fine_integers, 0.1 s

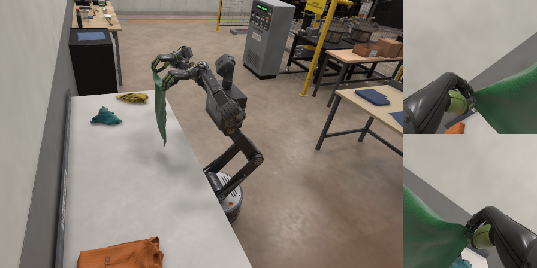R 464 -108 1327, 57 0 -82, 82 -1 57, 2, tips 16 43 122, 21 60 126, 4 60 126, -12 53 122, -28 55 109. L 463 139 1338, 58 0 -82, -82 1 -58, 0, tips 19 -44 122, 22 -61 126, 4 -57 124, -12 -54 122, -28 -55 109. Base. Camera 800 1457 2001, -32 -75 -58, -94 34 8
46388,-10807,132701,18788,18684,5982,175,1640,4317,12200,2149,6003,12611,372,5981,12561,-1249,5284,12153,-2752,5474,10941,46288,13858,133802,-18619,18768,-5907,0,1912,-4440,12168,2166,-6073,12587,402,-5730,12441,-1208,-5353,12196,-2768,-5542,10943,0,0,0

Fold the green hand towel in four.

45659,-10885,130250,19176,19039,5556,0,1758,5690,11547,2045,4634,12127,439,5298,12240,-1250,5278,12154,-2737,5560,10942,45480,13840,131545,-19019,19163,-5396,0,1720,-5459,11760,2025,-4869,12121,450,-5427,12297,-1210,-5433,12198,-2758,-5626,10945,0,-22,-1
